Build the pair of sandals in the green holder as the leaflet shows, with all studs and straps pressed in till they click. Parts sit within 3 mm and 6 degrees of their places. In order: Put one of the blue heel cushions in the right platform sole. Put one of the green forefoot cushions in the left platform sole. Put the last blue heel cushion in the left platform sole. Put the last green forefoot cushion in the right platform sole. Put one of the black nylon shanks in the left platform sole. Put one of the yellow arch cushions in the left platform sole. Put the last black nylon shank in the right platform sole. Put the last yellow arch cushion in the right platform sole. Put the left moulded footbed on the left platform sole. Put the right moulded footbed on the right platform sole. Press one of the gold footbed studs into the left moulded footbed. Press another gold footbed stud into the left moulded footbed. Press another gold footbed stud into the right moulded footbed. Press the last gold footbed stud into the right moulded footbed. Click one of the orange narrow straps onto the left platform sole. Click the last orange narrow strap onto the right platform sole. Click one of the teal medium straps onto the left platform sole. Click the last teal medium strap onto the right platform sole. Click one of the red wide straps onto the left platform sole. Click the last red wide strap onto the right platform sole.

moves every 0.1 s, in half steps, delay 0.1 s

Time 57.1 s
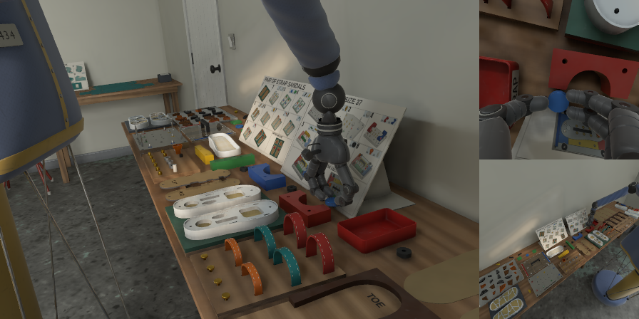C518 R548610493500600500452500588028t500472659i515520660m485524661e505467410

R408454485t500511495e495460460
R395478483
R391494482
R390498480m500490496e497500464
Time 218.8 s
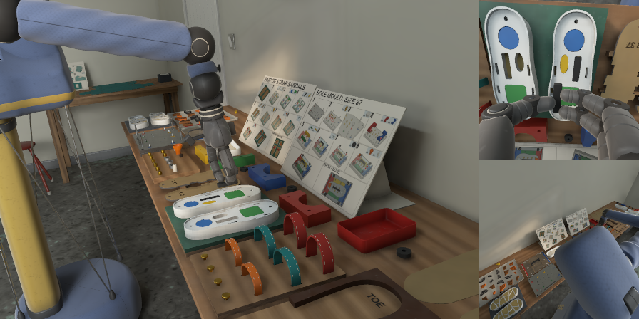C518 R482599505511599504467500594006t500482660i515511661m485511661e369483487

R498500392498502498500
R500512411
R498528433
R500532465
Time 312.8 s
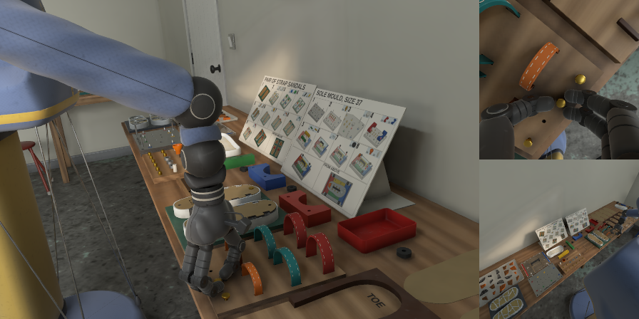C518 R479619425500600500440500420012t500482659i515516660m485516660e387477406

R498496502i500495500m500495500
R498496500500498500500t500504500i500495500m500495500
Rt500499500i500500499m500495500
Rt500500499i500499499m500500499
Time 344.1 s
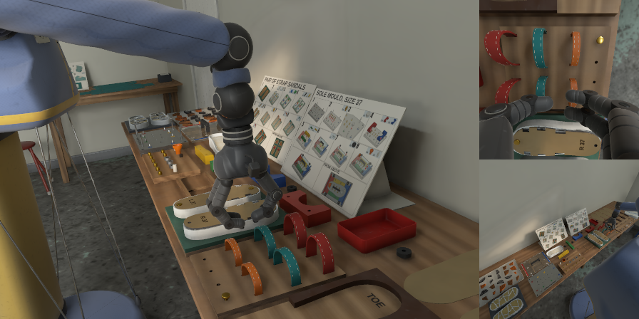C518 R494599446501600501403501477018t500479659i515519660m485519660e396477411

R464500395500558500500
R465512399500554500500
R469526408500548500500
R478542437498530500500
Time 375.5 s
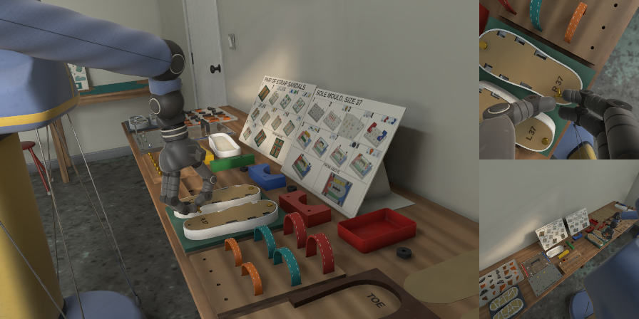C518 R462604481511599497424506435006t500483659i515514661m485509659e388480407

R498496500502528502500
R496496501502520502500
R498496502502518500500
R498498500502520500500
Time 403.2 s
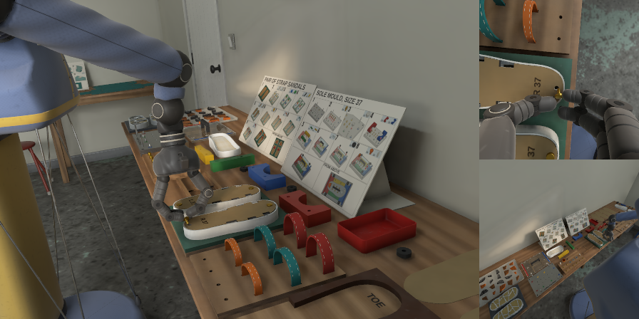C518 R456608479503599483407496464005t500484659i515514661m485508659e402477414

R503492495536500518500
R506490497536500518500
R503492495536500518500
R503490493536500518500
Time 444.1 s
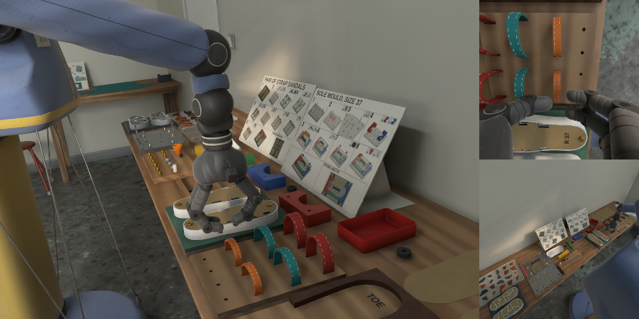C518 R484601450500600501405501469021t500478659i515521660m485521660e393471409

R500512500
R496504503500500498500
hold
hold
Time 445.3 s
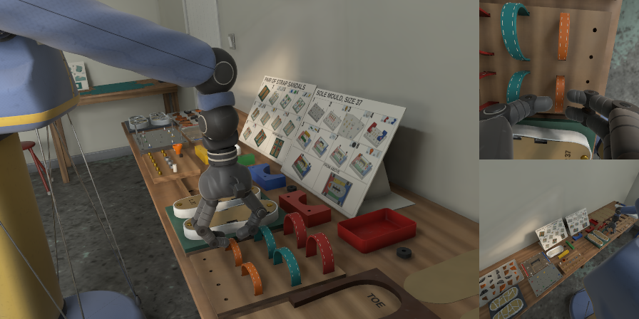C518 R485610449500600500406500466021t500478659i515521660m485521660e396474411

hold
hold
hold
Rt500504500i500495500m500496500
R498494500t500505500m500495500
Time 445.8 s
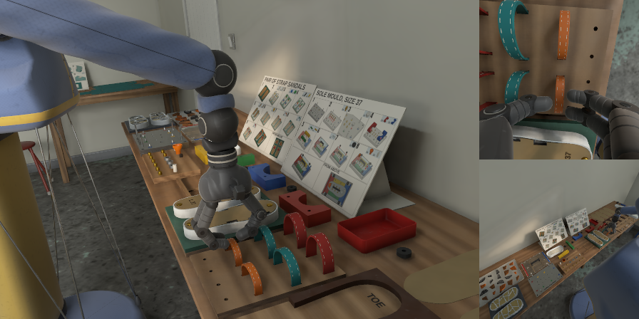C518 R485610449500600500406500466021t500478659i515521660m485521660e396475410

Ri500495500m500495500
Rt500503500i500495500m500495500
Rt500503500i500495500m500495500
Rt500503500i500495500m500495500
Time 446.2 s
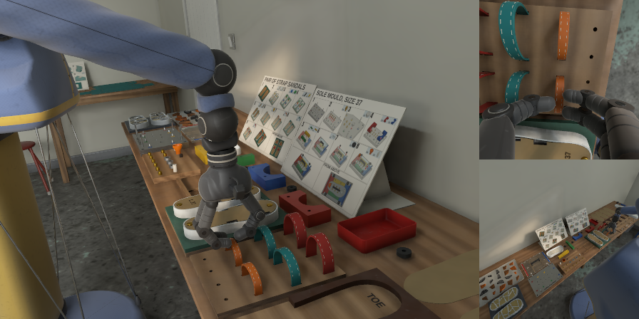C518 R485610449501600500406501466010t500483659i515515660m485515660e396475410

Rt500504500i500494500m500495500
Rt500501498i500498498m500498498
Rt500505496i500496496m500496497
R496500503500500502500t500508494i500493495m500494495
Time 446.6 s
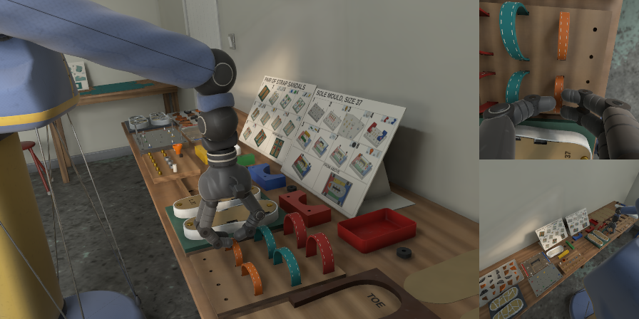C518 R485610449501600500406501466008t500483659i515513661m485513661e396475410

Rt500509494
Rt500510495i500492496m500492496
R498494502
R498480500
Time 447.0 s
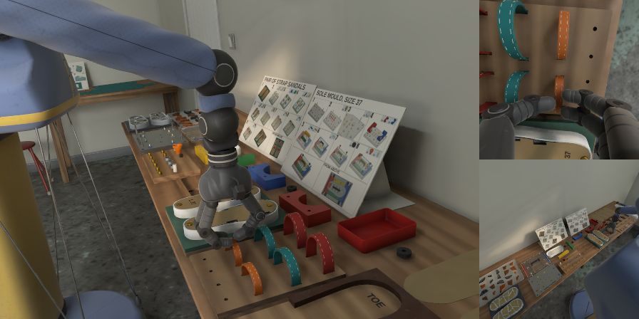C518 R485610449500600500406500466008t500483659i515513660m485513660e396475411

R499462504
R497440517
R499430537
R505442568
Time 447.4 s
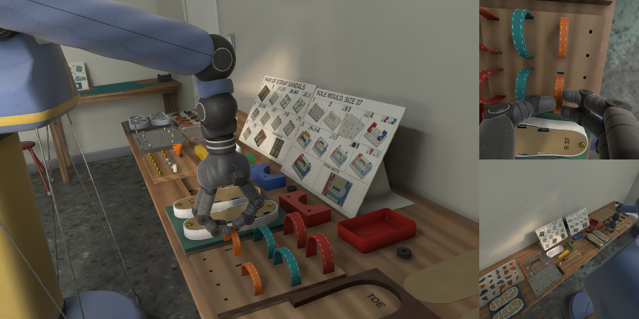C518 R485602451500600500406500466008t500483659i515513661m485513660e395473410

R508464598500500500500e543486523
R511482614e557488532
R509492616e564494539
R509496614e565500541
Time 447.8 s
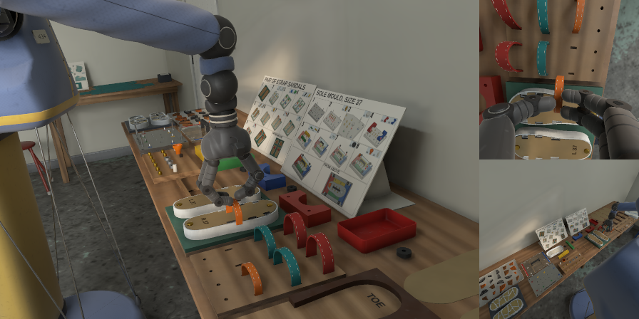C518 R487595471501600500406501466008t500483659i515513661m485513660e402469414

R509494616502498500500e563498541
R507496617502498498500e561500544
R507496617e564502549
R507496615502500500500e565504553
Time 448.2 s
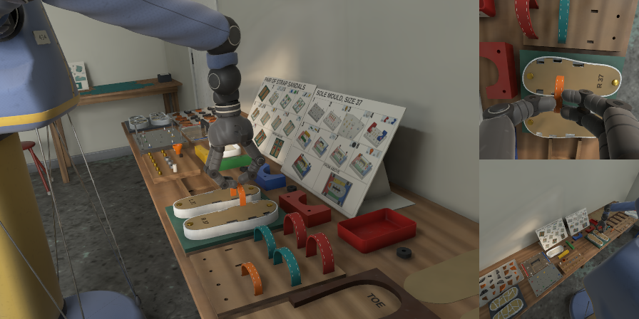C518 R489595496501600500406501465008t500483659i515513661m485513660e415469423

R508496610e563502555
R505496595
R503498573
R502506542
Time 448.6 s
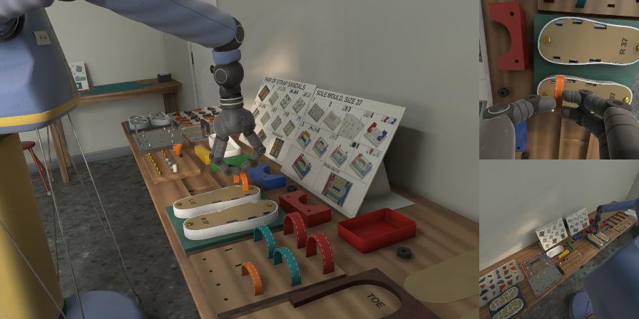C518 R491595517501600501406501465008t500483659i515513661m485513660e429469435

R499514516
R497510505
hold
hold
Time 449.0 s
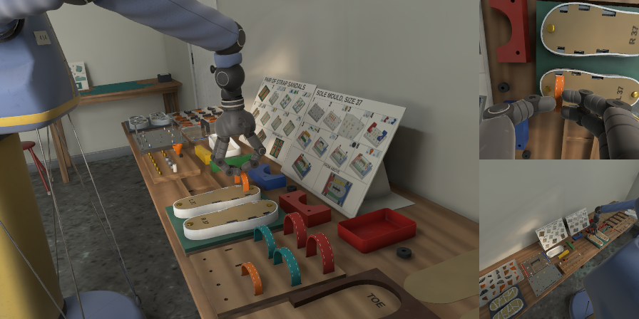C518 R491597521501600501406501465008t500483659i515513661m485513660e432470439

hold
R500498502502498498500
R502500500501498496500
R502500500
R500502500
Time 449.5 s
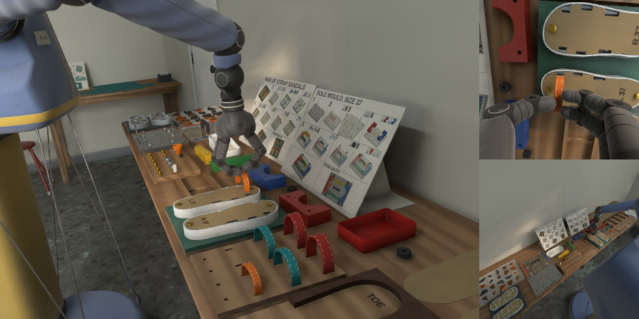C518 R492598521503600502407503464008t500483659i515513661m485513660e432470438

R500504502
R498506502
R498504502
R498504500
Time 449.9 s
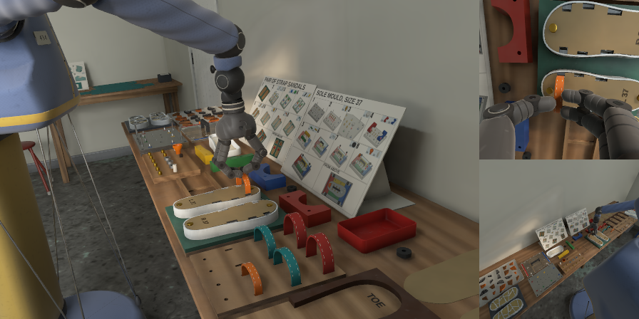C518 R492599521503600502407503464008t500483659i515513661m485513660e432471438

R498504502
R496506503
R496506503
R498504500
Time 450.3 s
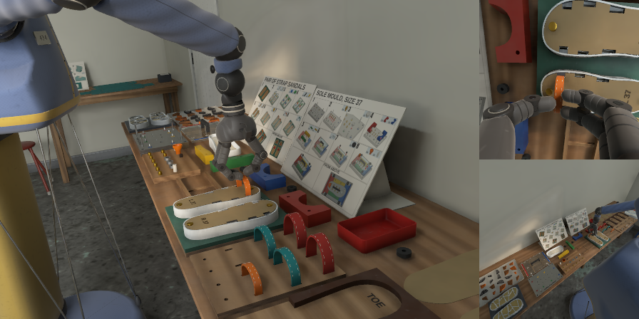C518 R492601521503600502407503464008t500483659i515513661m485513660e432472438

R498504500
R498504502
R498504502
hold
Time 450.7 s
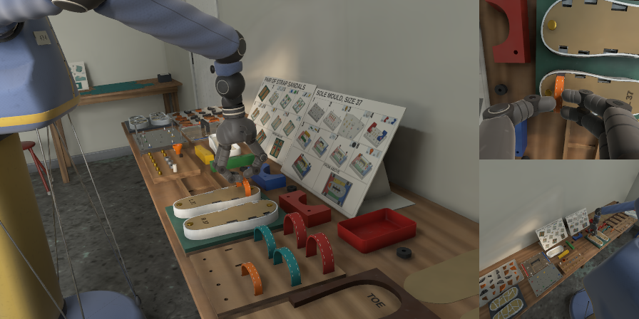C518 R492602521503600502407503465008t500483659i515513660m485513660e432473438

hold
hold
R498498502t500513492i500490495m500490495
R498502502t500514491i500489494
R498504502i500488494m500489494
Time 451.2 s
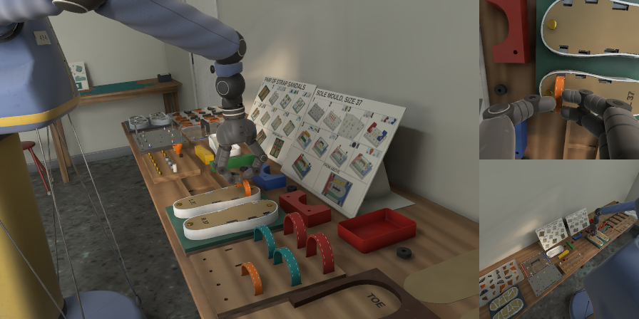C518 R492603521503600502407503465007t500483659i515513660m485513660e432473439

R498504502
R498506502
R498508502
R498512502
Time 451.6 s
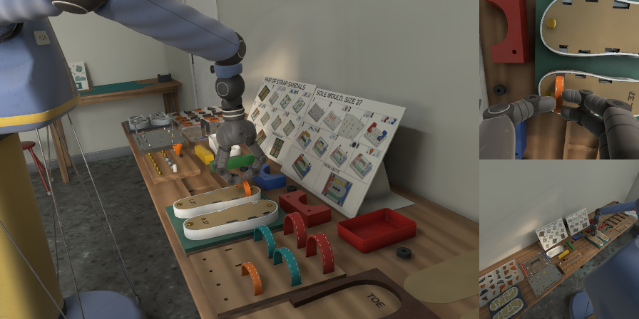C518 R492603521503600502407503465008t500483659i515513661m485513660e433474439

R498514502
R498518502e502504500
R498520500
R500522500
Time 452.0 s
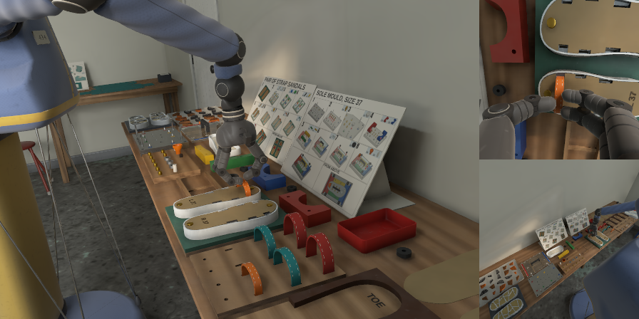C518 R492604521503600502407504465008t500484658i515514660m485514660e433474439

R498498502500500500500
hold
hold
hold
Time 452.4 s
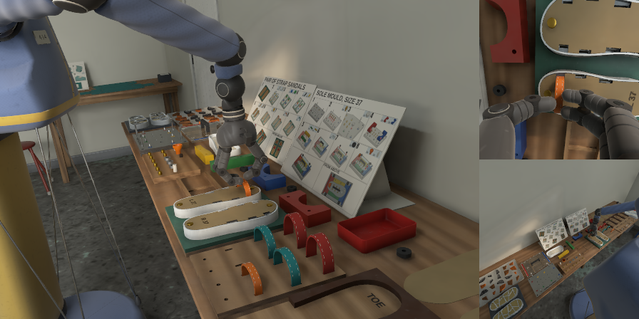C518 R492604521503600502407504465008t500484658i515514661m485514660e433473439

hold
hold
R498496502
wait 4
Rt500508496i500493496m500493497
R498498500t500501500i500499500m500499500
Rt500499500i500501500m500501500
R498500500t500497500i500503500m500503500
Rt500495500i500505500m500505500
Rt500495500i500506500m500506500
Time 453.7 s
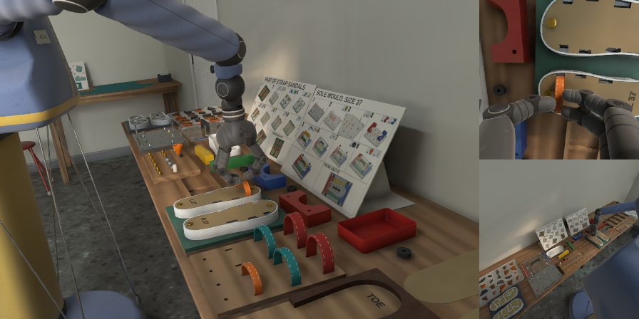C518 R492604521503600502407504465009t500483659i515514661m485514661e433473439

Rt500498500m500504500
Ri500502499
hold
hold
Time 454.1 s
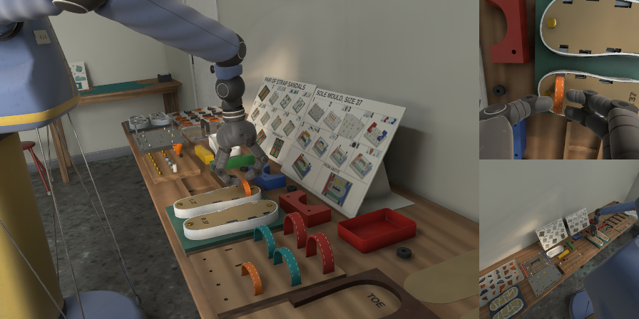C518 R492604520503600502407504465018t500479659i515520660m485520660e433473439

hold
Rm500500499
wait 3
R498482500t500499500i500501500m500501500
R497470494
R498474466i500501500
R500490435t500499500
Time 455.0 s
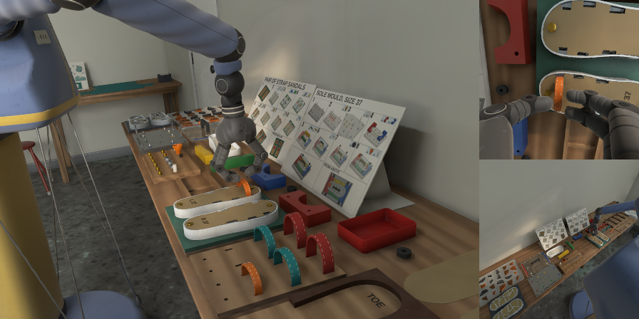C518 R492601519503600502407504464020t500478659i515520660m485520660e432472438

R499498409
R499498396e447498453
R500498392498502502500e449496457
R501496394e452500462
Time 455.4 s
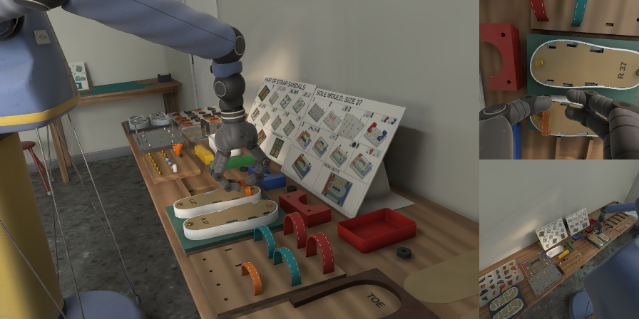C518 R492601499503600502407503465021t500478659i515521660m485521660e422472428

R501498394e448504459
R500498390e448506463
R500498390e453502468
R500496392498500500500
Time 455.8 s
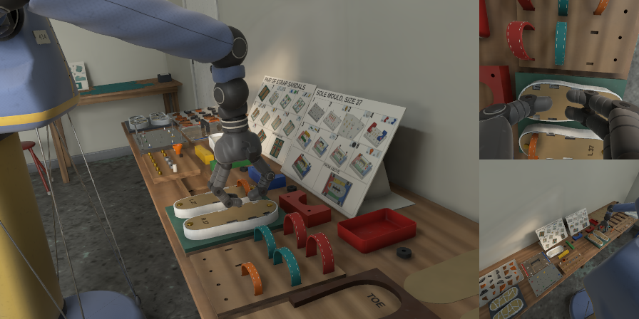C518 R493601473502600502406503465021t500478659i515521660m485521660e408471418

R501496394
R499500394
R500496392498502500500
R501496394e477500488
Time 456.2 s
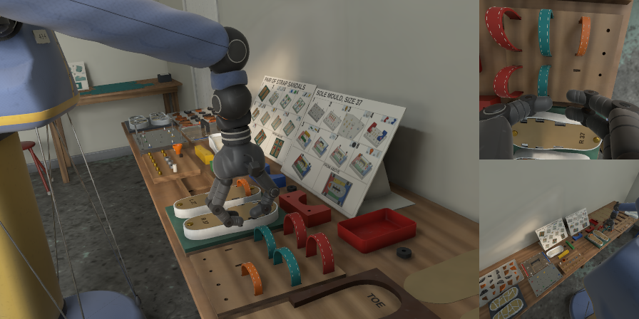C518 R494601450501600502406502466021t500478659i515521660m485521660e399472412

R501498394
R502498400
R499502417498500500500
R499506437
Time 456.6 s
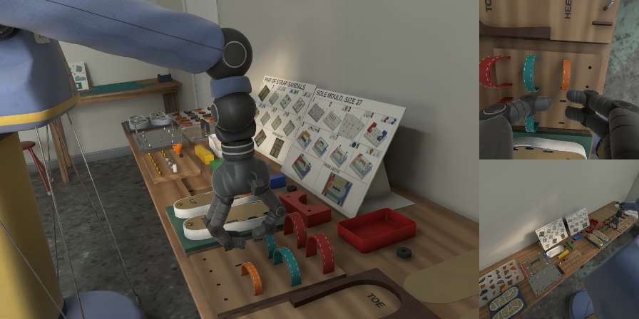C518 R495601430501600502406502466021t500478659i515521660m485521660e395472410

R498512468
R498516490
R498510502
R498502502
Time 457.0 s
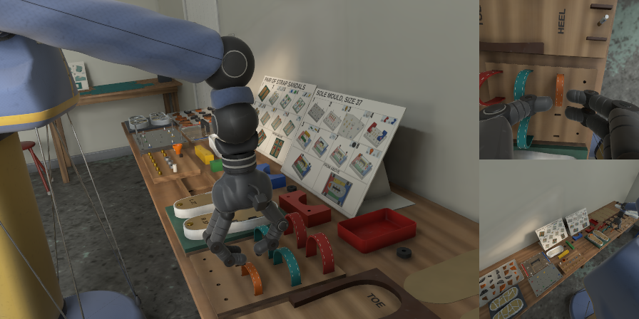C518 R495605424501600502406501466021t500478659i515521660m485521660e395474410

hold
hold
R496510503498500500500
R496522503496500503500
R498524502
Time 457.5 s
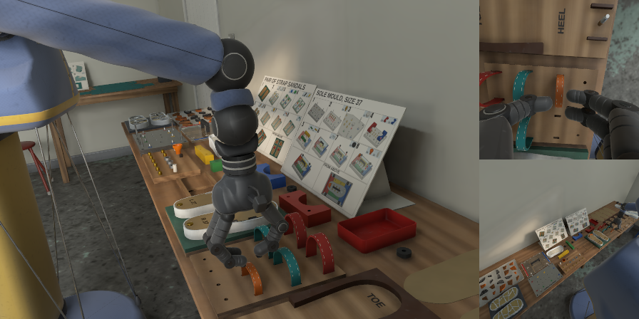C518 R495606424501600501406501466021t500478659i515521660m485521660e395474410

R498516500
R496506501
hold
hold
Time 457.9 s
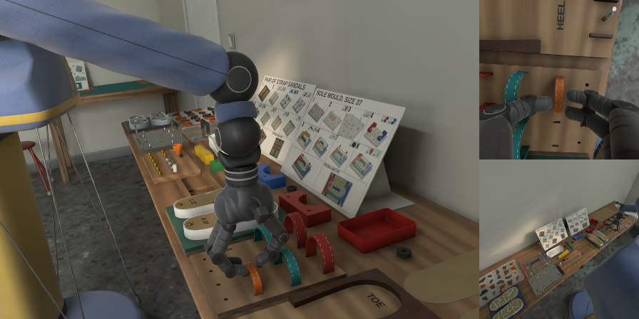C518 R494611423500600500406500466021t500478659i515521660m485521660e397476411

R498496502
Rt500505500i500496500m500496500
Ri500495500m500495500
Rt500505500i500495500
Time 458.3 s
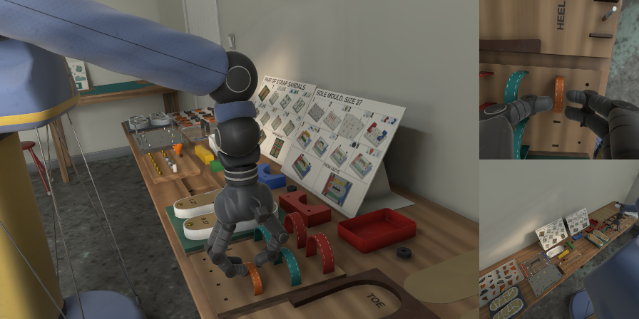C518 R495610424500600500406500466017t500480659i515519660m485519660e397476411

R498496502t500504500i500495500m500495500
Rt500503500i500495500m500495500
Rt500503500i500495500m500495500
Rt500500499i500499499m500499499
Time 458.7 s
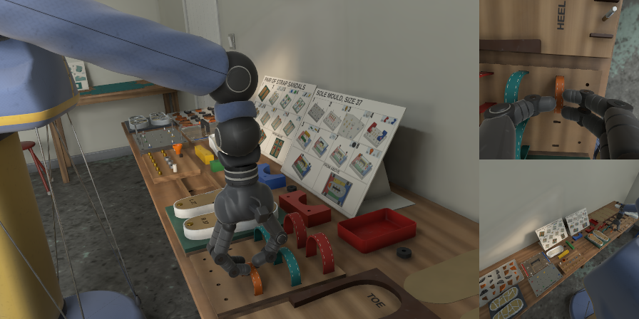C518 R495610424500600500406500466008t500484659i515514661m485514661e397476411

R498498500t500504496i500496497m500497497
Rt500507495i500494496m500494496
Rt500508495i500493496
Rt500509496i500492496m500493497
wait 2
R498480502m500492496
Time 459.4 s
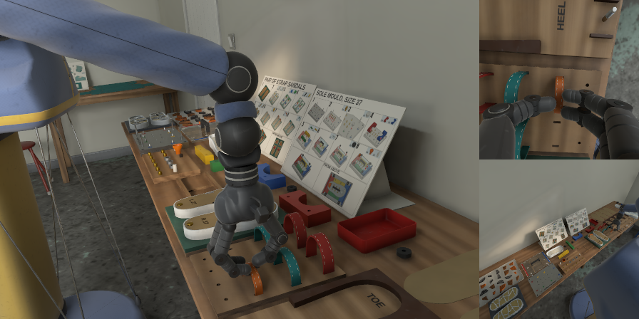C518 R495610423500600500406500466008t500484658i515514661m485514660e397476411

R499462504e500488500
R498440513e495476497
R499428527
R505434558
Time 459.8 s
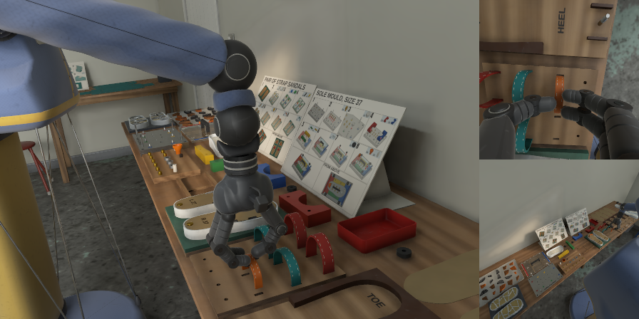C518 R495604424500600500406500466008t500484659i515514661m485514660e396473410

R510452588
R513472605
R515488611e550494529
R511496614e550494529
